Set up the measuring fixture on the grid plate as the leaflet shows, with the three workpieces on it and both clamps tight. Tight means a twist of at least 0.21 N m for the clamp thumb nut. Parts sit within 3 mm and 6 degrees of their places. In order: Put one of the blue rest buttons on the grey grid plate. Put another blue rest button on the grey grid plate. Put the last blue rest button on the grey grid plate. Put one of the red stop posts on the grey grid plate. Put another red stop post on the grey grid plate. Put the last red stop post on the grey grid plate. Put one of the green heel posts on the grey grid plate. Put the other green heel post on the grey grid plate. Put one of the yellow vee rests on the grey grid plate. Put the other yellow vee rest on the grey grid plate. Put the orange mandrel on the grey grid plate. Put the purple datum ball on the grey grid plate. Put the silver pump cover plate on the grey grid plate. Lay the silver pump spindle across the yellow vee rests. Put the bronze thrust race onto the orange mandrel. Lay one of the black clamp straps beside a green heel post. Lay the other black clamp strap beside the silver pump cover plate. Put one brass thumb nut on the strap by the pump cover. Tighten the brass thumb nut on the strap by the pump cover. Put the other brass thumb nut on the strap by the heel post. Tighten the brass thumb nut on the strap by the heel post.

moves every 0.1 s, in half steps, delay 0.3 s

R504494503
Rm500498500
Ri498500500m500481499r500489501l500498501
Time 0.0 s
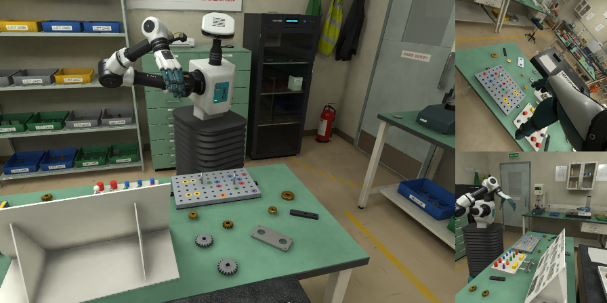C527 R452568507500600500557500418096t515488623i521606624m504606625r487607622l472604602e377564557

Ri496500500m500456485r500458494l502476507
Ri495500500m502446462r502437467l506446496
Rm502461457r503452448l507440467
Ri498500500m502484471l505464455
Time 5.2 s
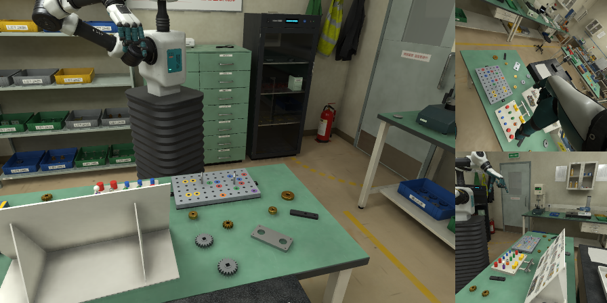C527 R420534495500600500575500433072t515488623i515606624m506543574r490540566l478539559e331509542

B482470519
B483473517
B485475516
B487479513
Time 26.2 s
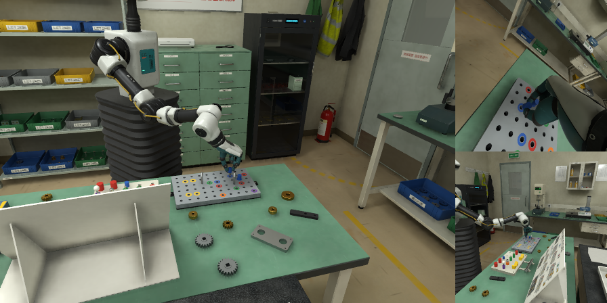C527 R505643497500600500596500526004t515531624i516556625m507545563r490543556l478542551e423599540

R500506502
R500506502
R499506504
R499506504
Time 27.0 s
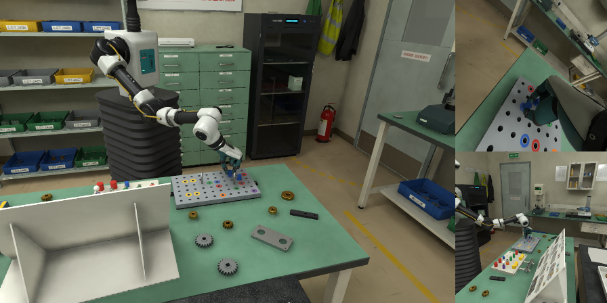C527 R505646497500600500596500526004t515531624i516556625m507545563r490543556l478542551e423600540

hold
Rt501513496i502487496
R500494502t501505499i501496499
R500492502t500499500i500501500
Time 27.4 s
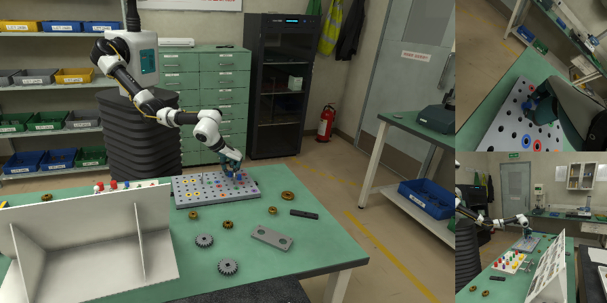C527 R505647497500600500597500526004t515531624i516556625m507545563r490543556l478542551e423600540

R498486502t500497500i500503499
R486464500500494500500t500495500i499504499
R470442498500488500500t500488500i499515499m500499505r500498504l500498504
R441438489500486500500t500492500i499513500m500499504r500499503l500499503
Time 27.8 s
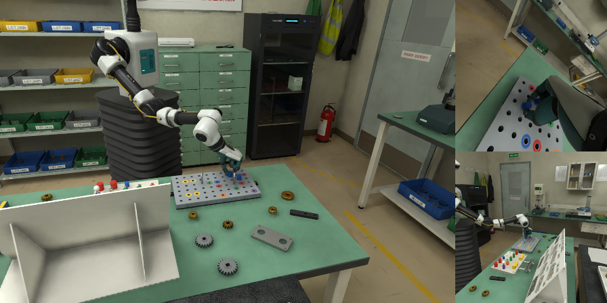C527 R505647497500600500596500526007t515530624i516559626m507545563r490543556l478542551e423600540

R415448485500486500500t500497500i500508500m500499508r500498506l501498506
R396464480500486500500m499500506r500499504l501500503
R390478477500484500500m499500506r500500504l500500503
R386490477502484502500r500500502l500500502
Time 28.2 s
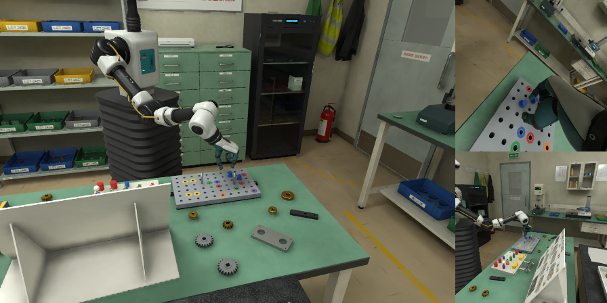C527 R497637495500600500594500533022t515520624i515572625m507544567r490542559l478540554e417604537

R386496477502484502500r500500502
R388500479502484502500r500500502
R386502479502484500500r500500502l501500501
R384504477502486500500r500499501
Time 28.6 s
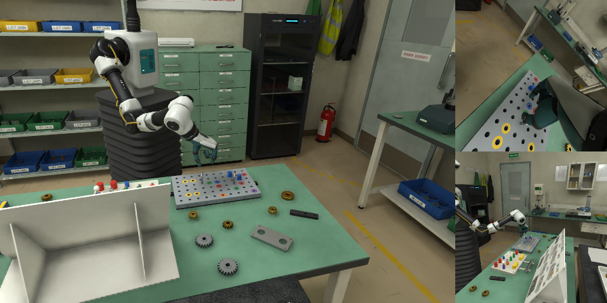C527 R474633490500600499590500543021t515521624i515573625m506543574r490541564l478540558e399611530

R384504477502486500500
R388502477502486500500
R386502477500484502500
R386502477500484500500
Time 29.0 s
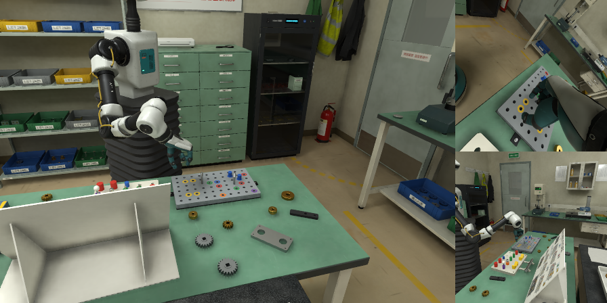C527 R449634485500600500585500553021t515521624i515573625m506543574r490540566l479540559e375612520

R390502477502486500500
R392504478502486500500
R400508481500486500500
R421514486500486500500
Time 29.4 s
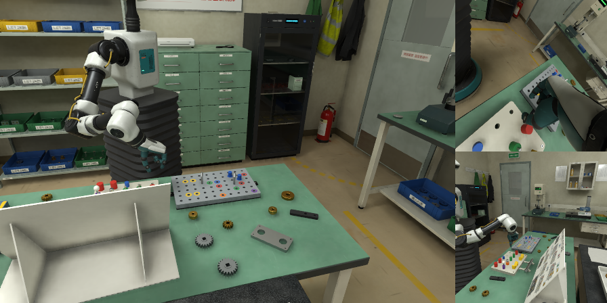C527 R429635481500600500579500561021t515521624i515573625m506543574r490540566l479540559e348601511

R445518490500486500500
R470520496
R490516499
R500510502
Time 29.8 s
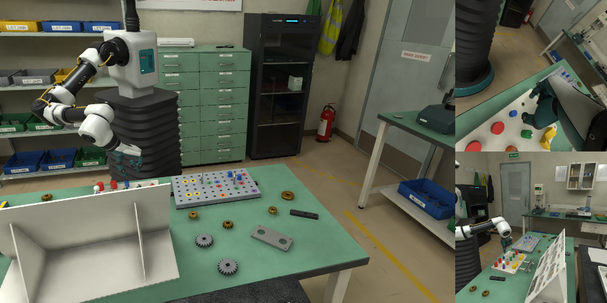C527 R410638477500600500573500569021t515521624i515573625m506543574r490540566l479540559e333587507

R502504502
R500500502500498502500
hold
R502496502500500500500
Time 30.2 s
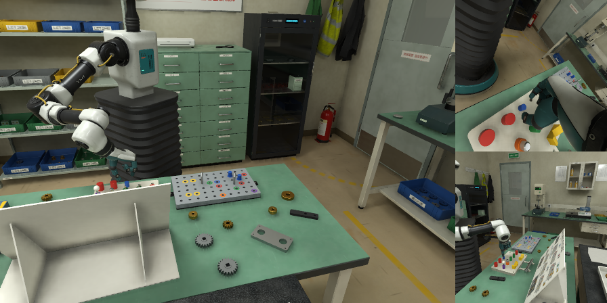C527 R408641476501600500571500571021t515521624i515573625m506543574r490540566l479540559e333588508

hold
hold
R500518502t500505500i500497500
R500536502
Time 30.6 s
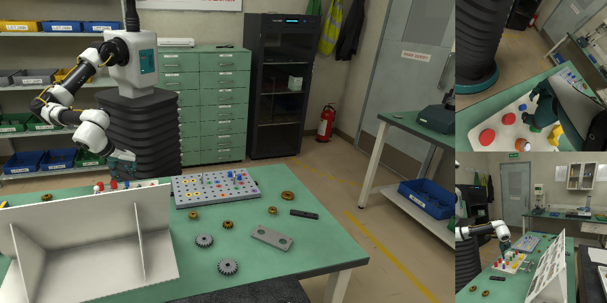C527 R408642476500600500570500571021t515521624i515573625m506543574r490540566l479540559e333588508

R502536502t500504500i500497500
R502518502t500504500i500496500
hold
R500500502t500504500i500496500
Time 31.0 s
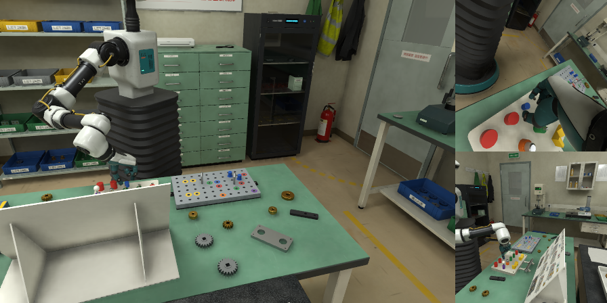C527 R408648476500600500571500571015t515526624i516570625m506543574r490540566l479540559e335593510

Rt500504500i500496500
hold
Rt500503500i500496500
Rt500504500i500496500
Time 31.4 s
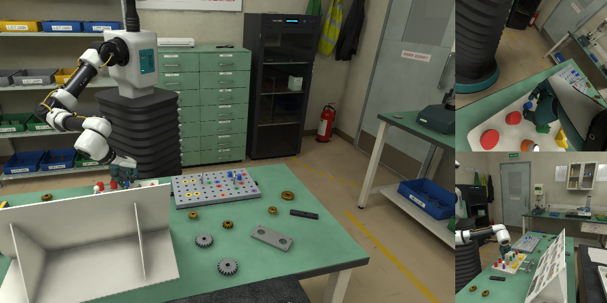C527 R408648476500600500571500571009t515531624i516566625m506543574r490540566l479540559e335594511

Ri500496500
Rt500499500i500496500
Rt500503499i500497499
Rt501511497i501491497m500500498r500500498l500500499
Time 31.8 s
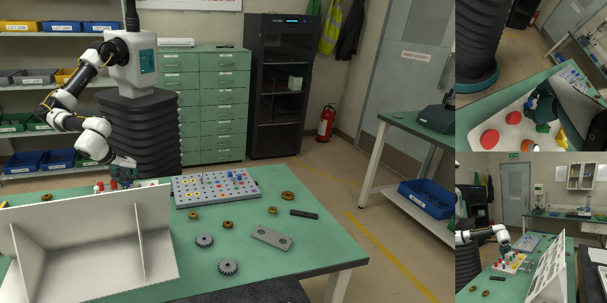C527 R408648476500600500571500571004t515534625i516562626m506543574r490540566l479540559e335594511

Rt501518494i502486495m500500497r500500497l500500497
Ri502485495
Rt501517494i502484494m500500497r500500497l501501498
Ri503484494m500500497r500500497l501501498
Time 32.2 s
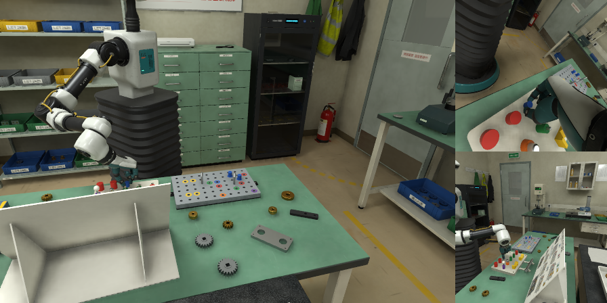C527 R408648476500600500570500571002t515535624i516561625m506543572r490540563l479540557e335594511

R502488502m500500497l501501498
R502470502m500500497r500501497l500500498
R514456504500506500500
R537448508500520500500t502516494m500500497r500501497l500500498
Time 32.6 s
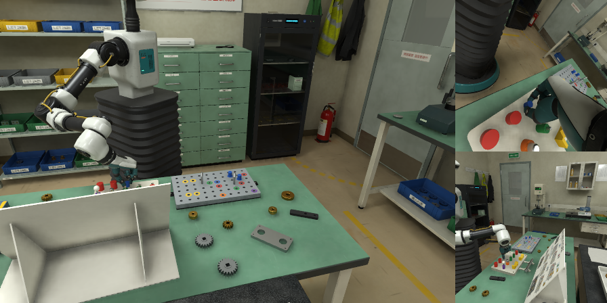C527 R408647476500600500570500571002t515535624i516560625m506544569r490540560l479541554e335593510

R569450512500530500500
R593452514500532500500m500500497r500501498l500501498
R609458516500532500500
R615462515500534500500
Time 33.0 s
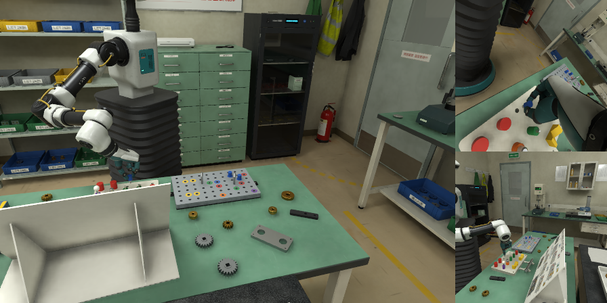C527 R414639477500600500578500562002t515535624i516560625m506544566r490541557l478541552e336591509

R613468515500534500500m500501499r500501499
R613470515498532500500
R611476517498532500500
R615480517498532500500
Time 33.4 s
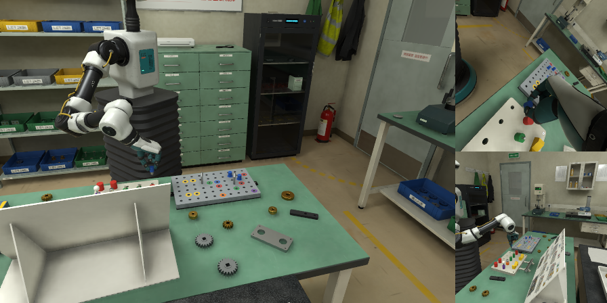C527 R440631480500600501592500540002t515535624i516560625m506544563r490542556l478542551e357606514

R615486517498532500500
R615492517498532500500
R611502517498532500500
R613514517498534500500
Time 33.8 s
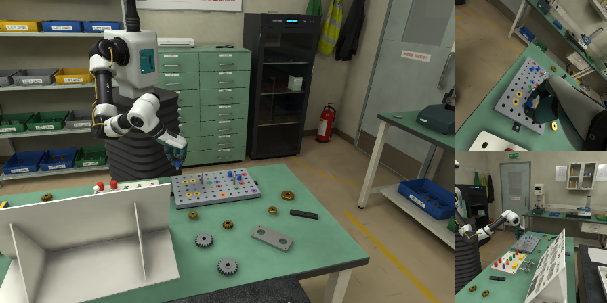C527 R463628483500600501598500518002t515535624i516560625m506545563r490542556l478542551e386612524

R601532515498534500500
R585552513498534500500
R557560509498532500500
R530556504496532499500
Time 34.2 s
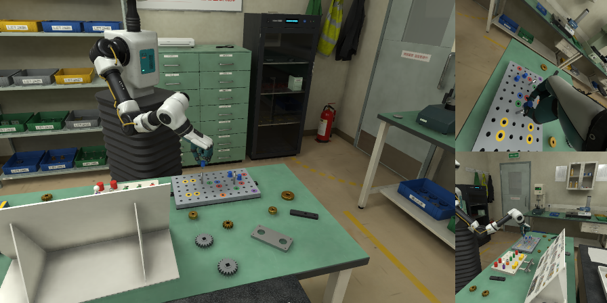C527 R483631485500600501600500497002t515535624i516560625m506545563r490542556l478542551e408610536

R510540501496526499500
R500522502
hold
Rt503516494
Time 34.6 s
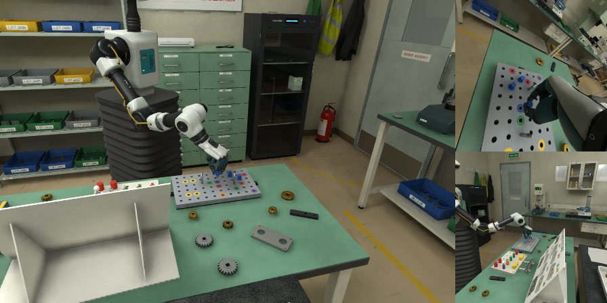C527 R492642486500600501597500476002t515535624i516560625m506545563r490542556l478542551e413611543

hold
hold
R498502502
R498504502
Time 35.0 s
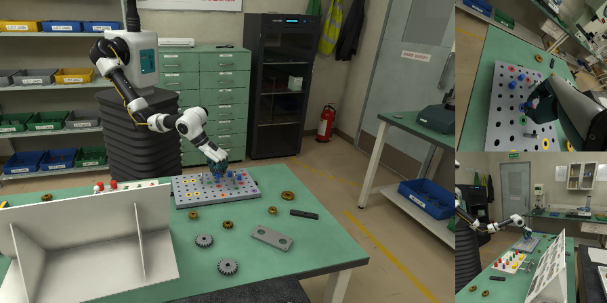C527 R492643486500600500597500475002t516535624i516560625m506545563r490542556l478542551e412611544

R498506502
R498506502
R498508502
R499508504
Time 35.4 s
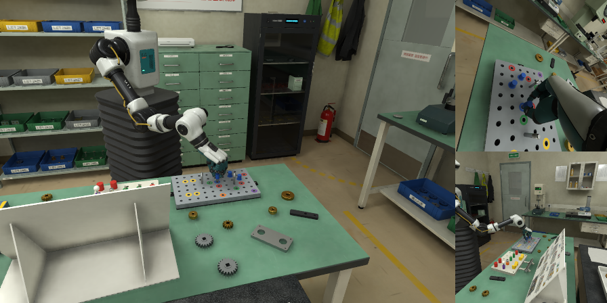C527 R492644486500600500597500475002t516535624i516560625m506545563r490542556l478542551e412611544

R499506504
R499506504
R500506502
R500506502
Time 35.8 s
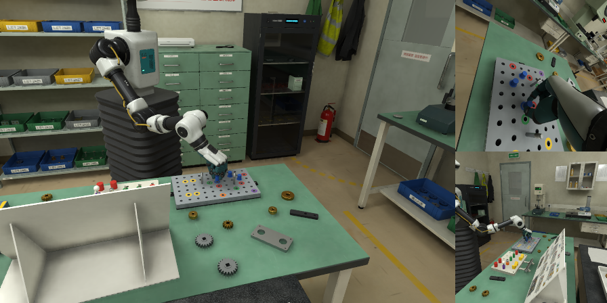C527 R491646486500600500597500475002t516535624i516560625m506545563r490542556l478542551e412612544

hold
hold
Rt502512496i501488496
R500496502t500504499i500496499
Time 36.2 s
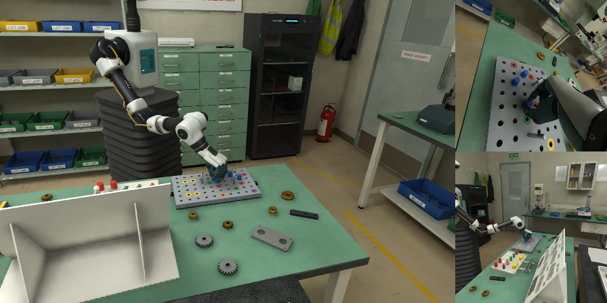C527 R491648486500600500597500475002t516535624i516560625m506545563r490542556l478542551e411612544

R500494502t500499500i500501500
R500488502t500497500i500503500
R500472502t500495500i500505500
R496456501t500485500i500514500m500498503r500500503l501498502
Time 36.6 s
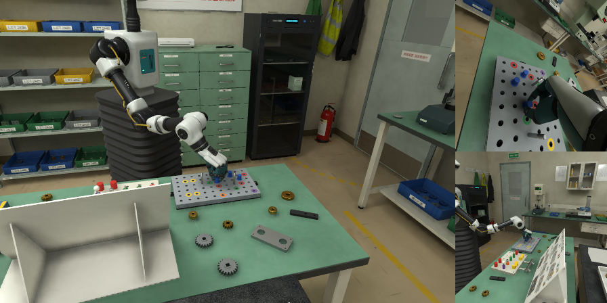C527 R491647486500600500597500475004t516534624i516561625m506545563r490542556l478542551e411612544

R482442497t500487500i500511500m500499507r500499504l501498505
R463440490i499506500m500499509r500498507l500499504
R436448482i499501500r500500504l500499503
R413462473m500500504r500500503l500500502
